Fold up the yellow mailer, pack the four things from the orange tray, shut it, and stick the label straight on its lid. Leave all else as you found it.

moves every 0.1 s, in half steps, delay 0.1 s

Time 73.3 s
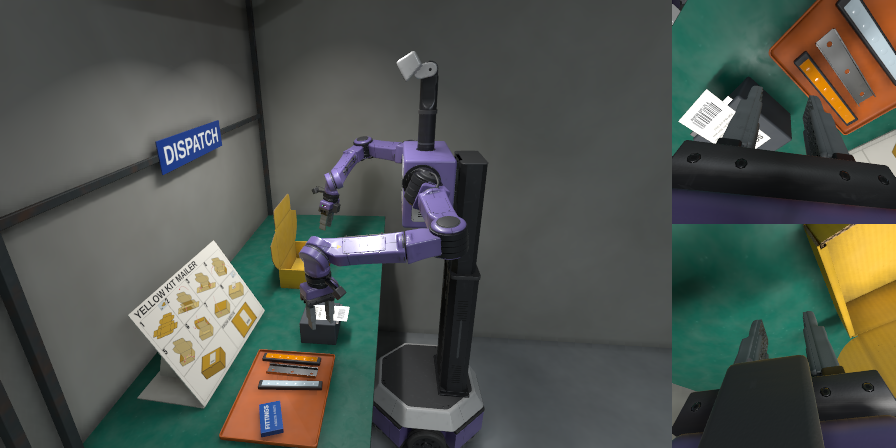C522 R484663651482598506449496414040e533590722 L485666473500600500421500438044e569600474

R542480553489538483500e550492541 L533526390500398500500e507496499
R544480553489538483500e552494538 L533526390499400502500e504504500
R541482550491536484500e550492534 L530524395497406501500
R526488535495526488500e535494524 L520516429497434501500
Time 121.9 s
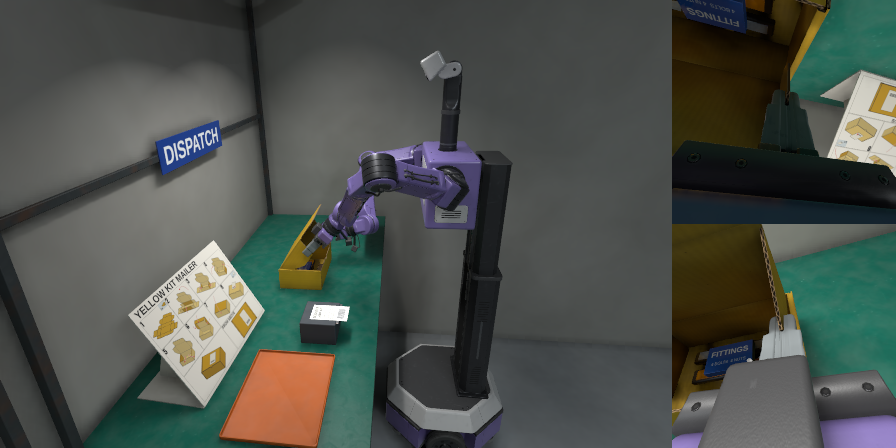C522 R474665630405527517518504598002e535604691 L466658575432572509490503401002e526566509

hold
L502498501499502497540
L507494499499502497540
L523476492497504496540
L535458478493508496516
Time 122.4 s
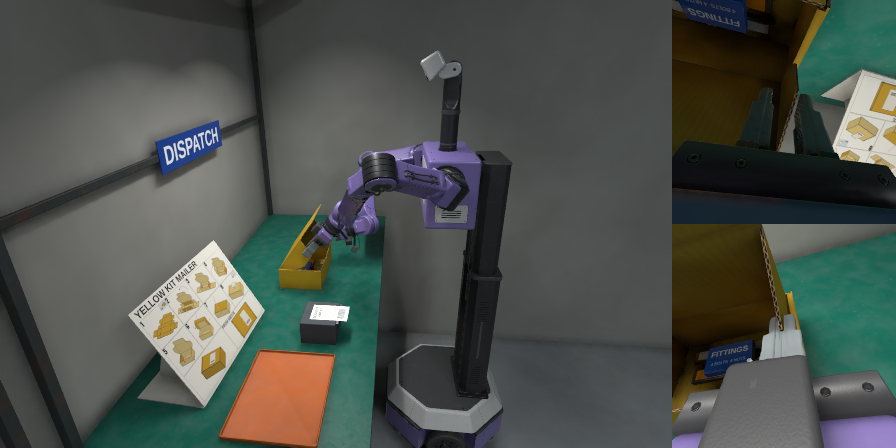C522 R474665630405526517518503598002e535604690 L467657575432573509490503401042e528564508

L524452447485516490500
L505458421478522481500e566460450
L488460423477528476500e560456465
L483456443477530476500
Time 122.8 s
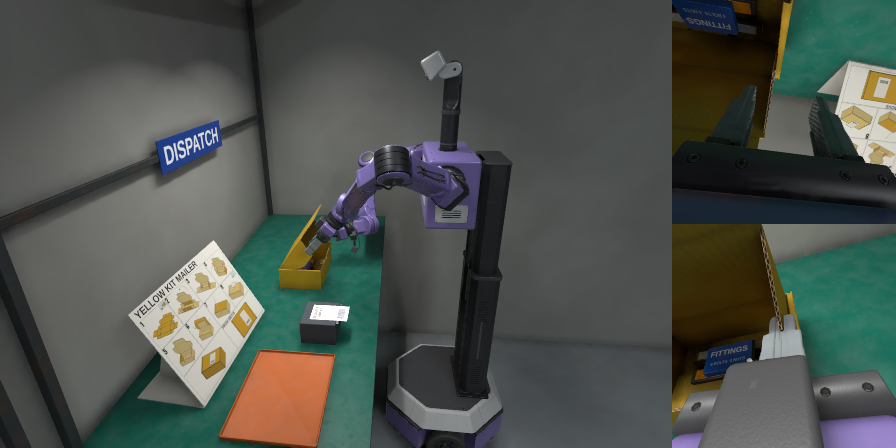C522 R475665630405526517518503598002e535604690 L470649565438578509479494402056e539557499

L485452469478530477500
L484448487478530479500
L485446494478532479500
L484446496478534477500
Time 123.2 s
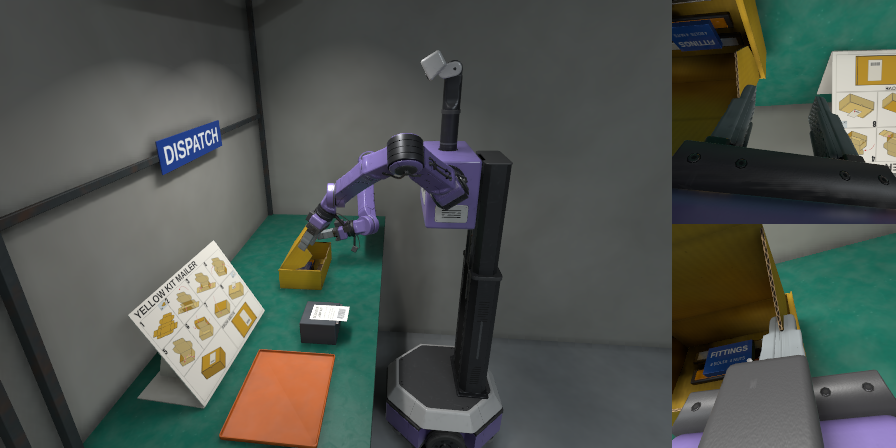C522 R475665630405526517518503598002e535604690 L467640560452587508459486410056e543550501

L484448496480534478500
L486450501482534479500
L486456513483534481500
L486462529485536482500
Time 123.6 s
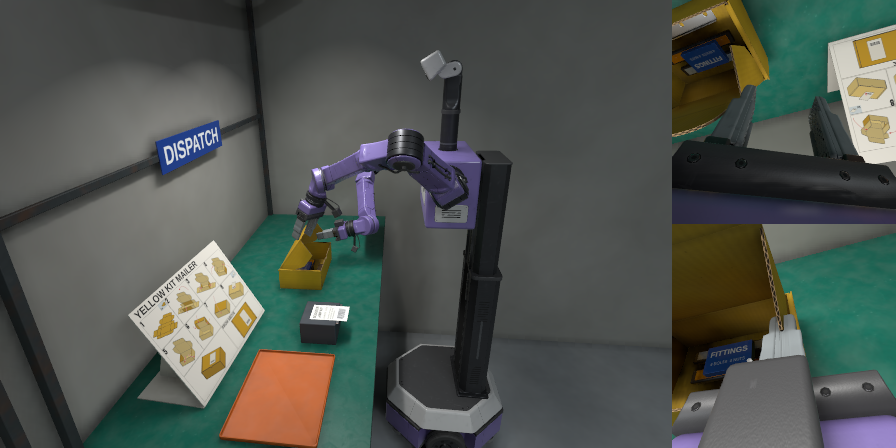C522 R475665630405526517518503598002e535604690 L465631559465594506439482423056e541549504

L485466540485538485500
L486468542485540485500
L486472547486540488500e466506541
L489476553488540489500
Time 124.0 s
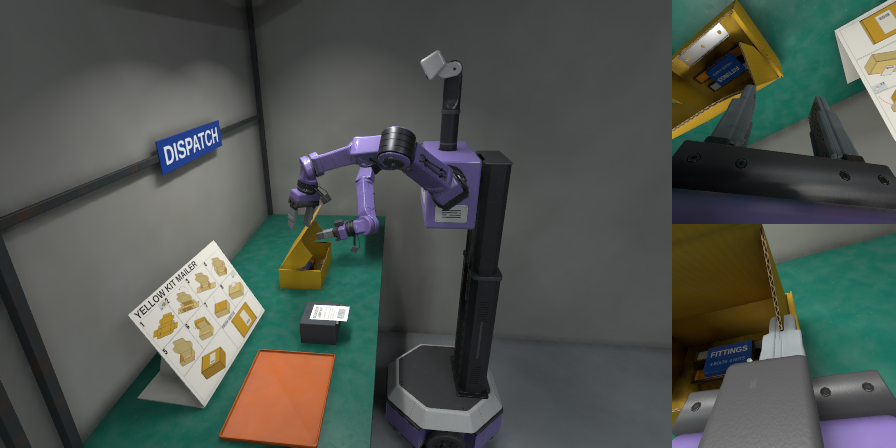C522 R475665630405526517518503598002e535604690 L462625566476597504421482442056e535549511

L494488565490540492500
L499496572490542497500
L503502579492544498500
L502502581494544499500
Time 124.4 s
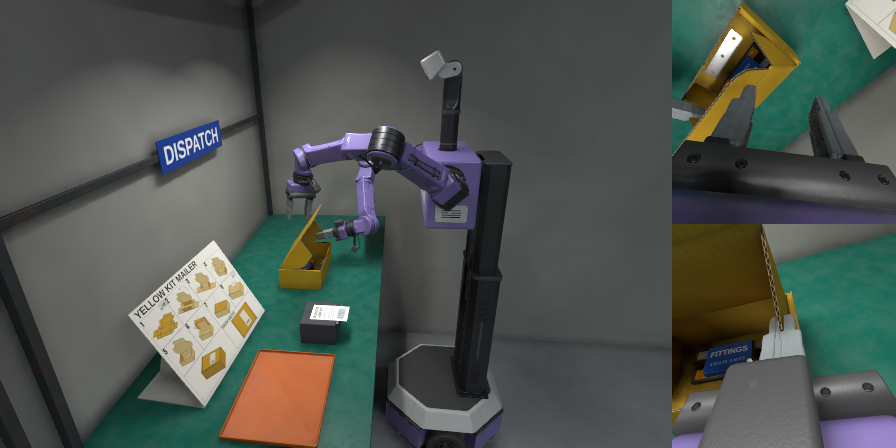C522 R475665630405526517518503598002e535604690 L461622576481598503409483462056e531550518

L502502581494542499500e472514551
L502502581493542501500e473516554
L506510581491542500500e475518555
L510518578493542501500
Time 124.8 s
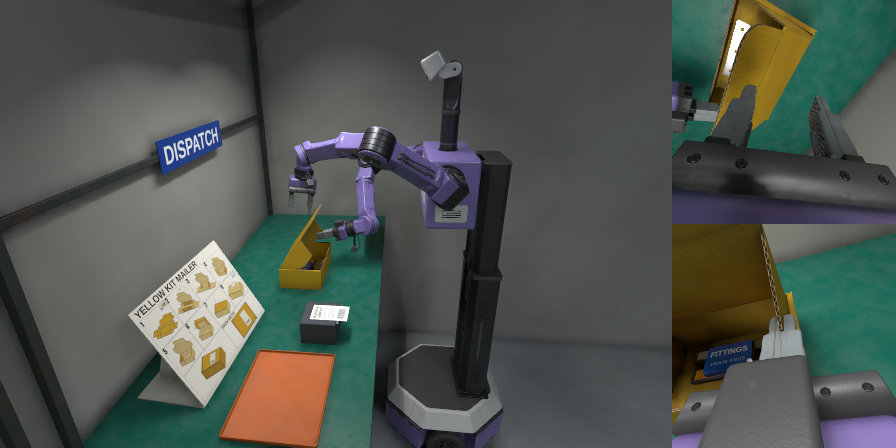C522 R475665630405526517518503598002e535604690 L462623593483598503402483493056e525553530

L518530562495534502500
L528540540497524501500
L536550517
L538556502500504500500
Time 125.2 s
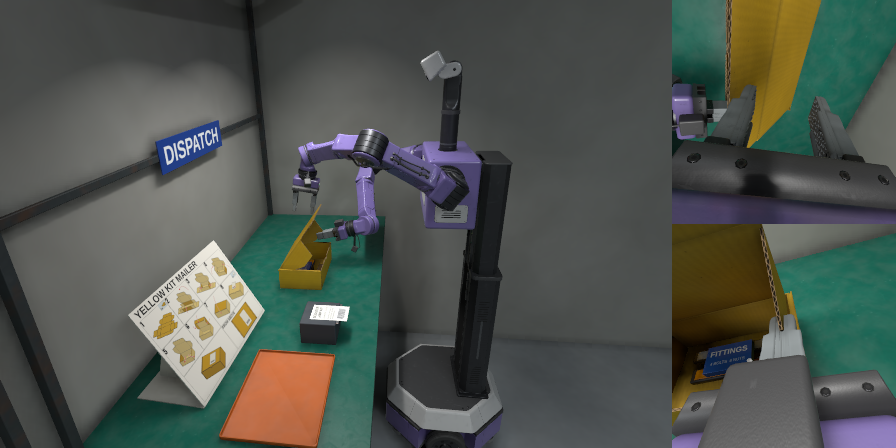C522 R475665630405526517518503598002e535604690 L466629603483599502402483513056e523555535

L531564497
L523570496e489520492
L505576498
L489576499499500497500
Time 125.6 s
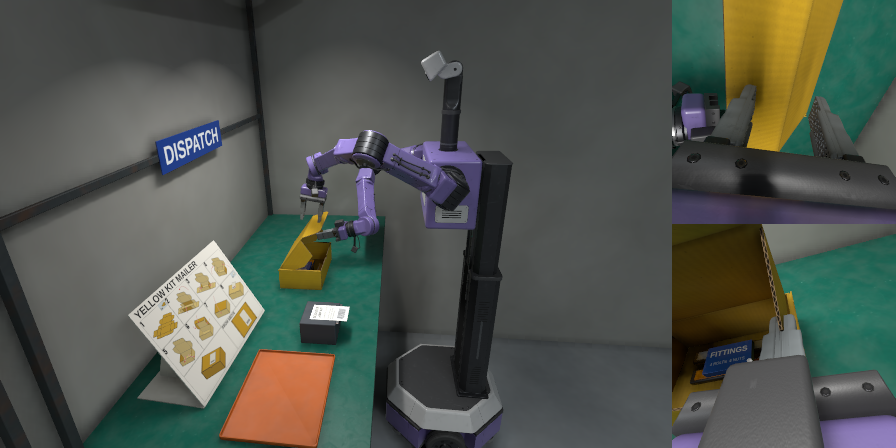C522 R475665630405525517518503598002e535604690 L471639603483599503402483514057e521557534

L474570502499500490500
L464560503497500480500
L471540503498500483500
L484522500
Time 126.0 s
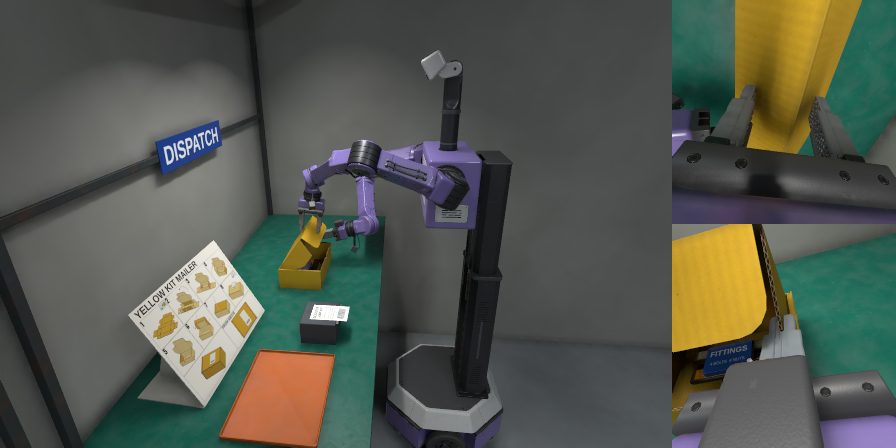C522 R475665630405526517518503598002e535604690 L468649603489599502402489515057e518564538

hold
hold
R500500500500500500514
hold
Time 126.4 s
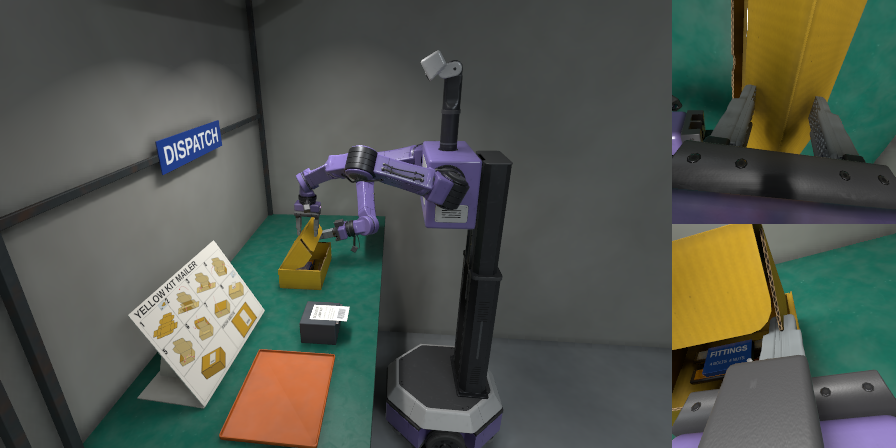C522 R474665630405526517518503598002e535604690 L467652604494600501401494515057e516567540

hold
hold
R507498499 L496504498500498500500
R539490496501498498500 L494506499499498490500
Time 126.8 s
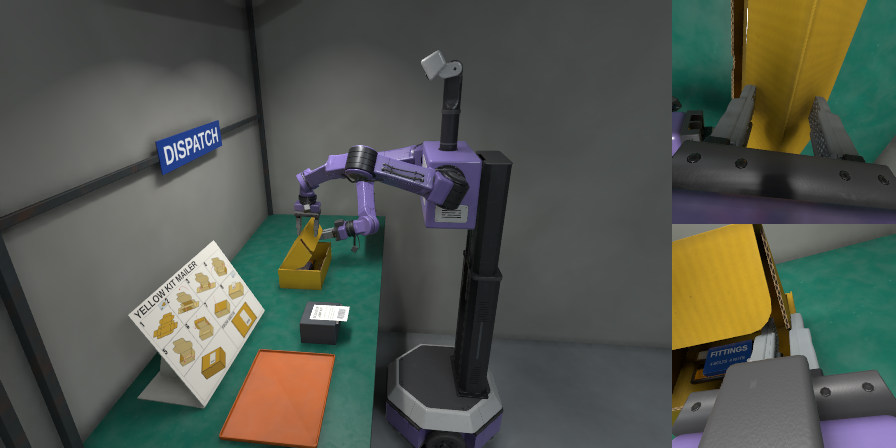C522 R475665630405526517518503598016e535604690 L467652604494600501401494515057e516567540

R572480498504494497500 L494508499497498480500
R579480530504494493500 L491510500496500475500
R560486565502494488500 L493510501497500476500
R523494588499498477500 L498516499498500487500
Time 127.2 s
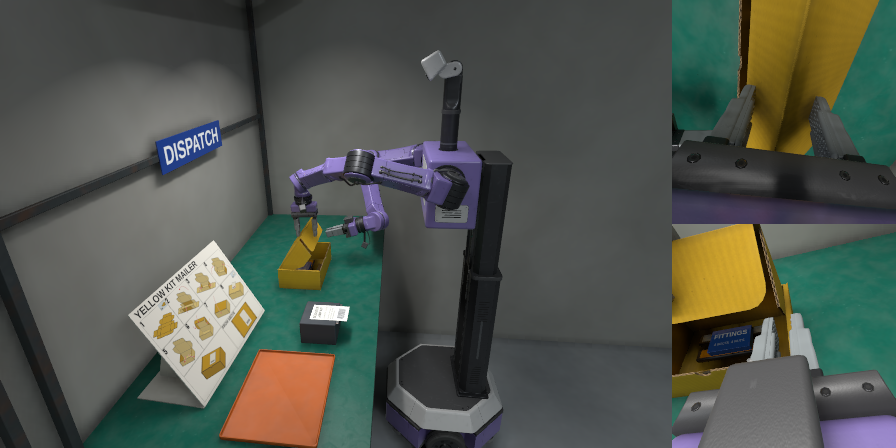C522 R487662634405529514515500599016e538602698 L466652604507600499401507515058e515572545

R490500586497500469500 L505522498499498502500
R471500562495502463500 L511528497502498517497
R467500535494500460500 L514528496504498523500e507482467
R469500515495500459500 L516530495504500527496e507484467
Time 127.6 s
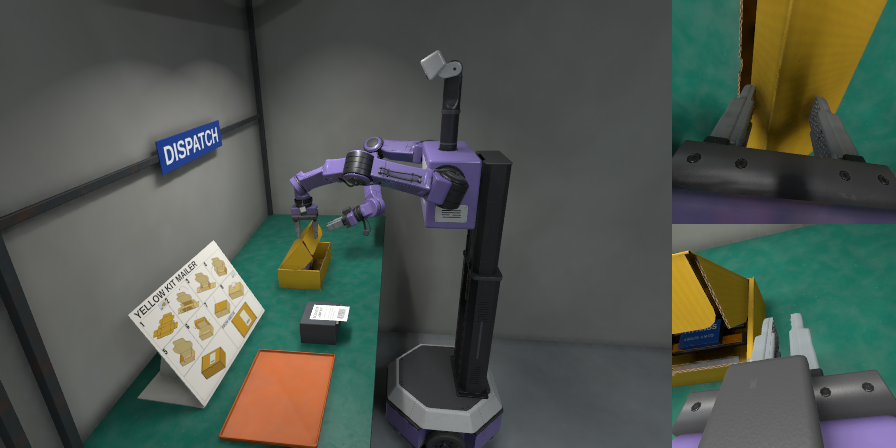C522 R485662647414549513514500599016e543588709 L467656604500600500401500514056e515570542

R467500507495500459500 L516532495504500527500e507482474
R466500504494500460500 L516534495504500527500
R469500503494500460500 L514534496504500525500
R469498503494500460500 L514534496504500525500
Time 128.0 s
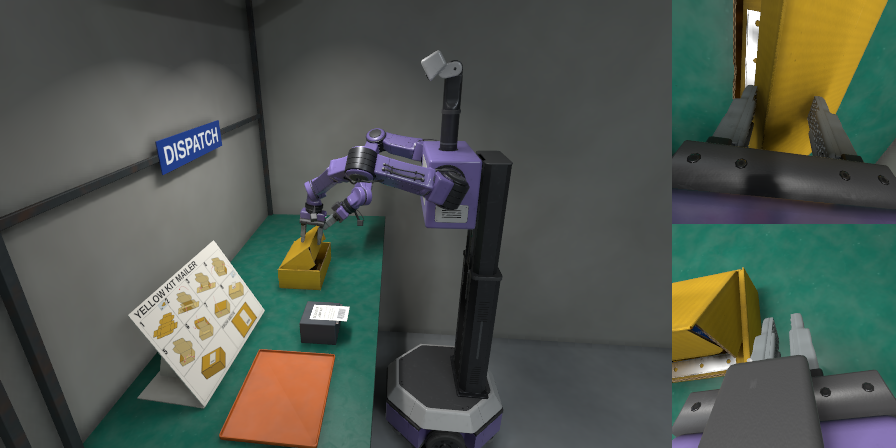C522 R479662648429569511514500599016e544581709 L470661603482598502403482514055e517566539

R470498504493500462500 L511534497503500524500
R478498502496500475500 L511536497503500524500
R488500500498500487500 L508534498502500522500
L505526498501500514500
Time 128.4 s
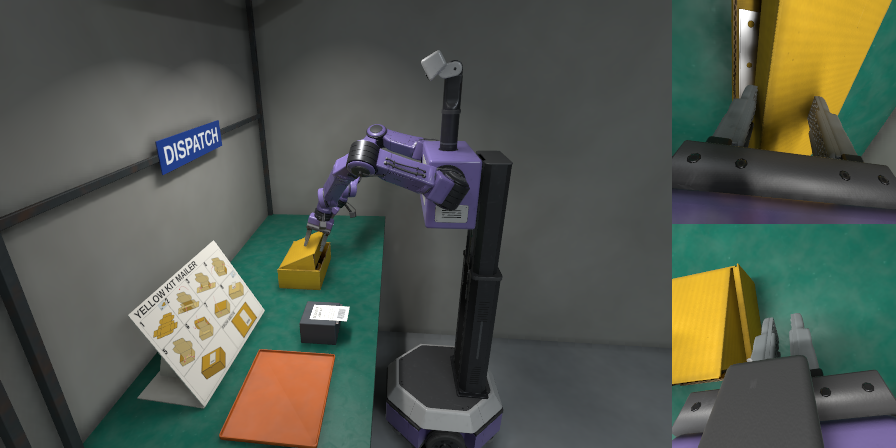C522 R475662648442581508514500599016e544577707 L472667603466594505407466514055e518562541

R499500502
R500500500
hold
hold
R489498503499500486528e497502496 L509498496497498485539
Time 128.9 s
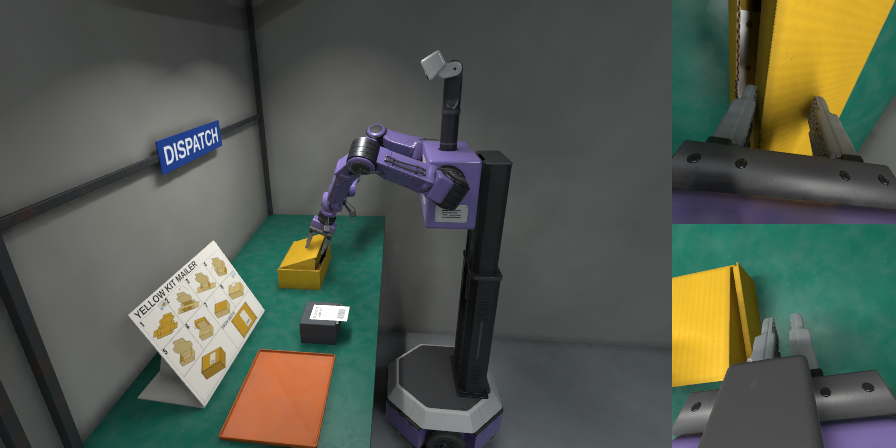C522 R475662648442581508514500599016e544577707 L472668603463593505408463514055e518562542

R478494506496500470500e494498490 L518494496496498470500
R471488507495500459500e491494484 L526490494495500459500
R470486504493500458500e486496476 L528494495494500456500
R473486504493500458500e480506471 L527506496495500459500
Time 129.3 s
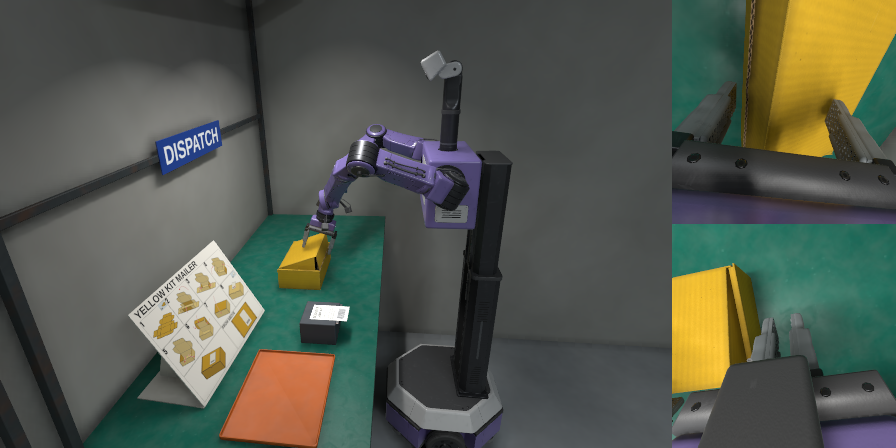C522 R471660649457590507515499599028e543576705 L476667602480598503403480514094e517565539

R475486504493500458500e477514467 L522520498497500464500
R475486504493500458500e474520461 L514536499497500476500
R475486504494500460500 L507542499
R483490502495500472500 L503540499
